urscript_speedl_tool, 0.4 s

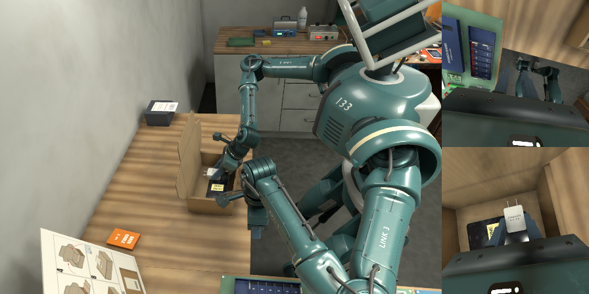R -48 763 758, -56 82 8, 14 0 99, 37. L 67 652 434, 1 100 -1, 8 1 100, 25. Base. Camera 798, -3 65 76, 100 4 0

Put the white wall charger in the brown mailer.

speedl(in_tool([0.007, -0.005, -0.009, -0.01, 0.01, 0.00]), a=5) # right
rq_move(132) # right
speedl(in_tool([0.088, 0.003, 0.008, -0.02, 0.18, 0.06]), a=5) # left
rq_move(105) # left
set_base([0.000, 0.000, 0.000])
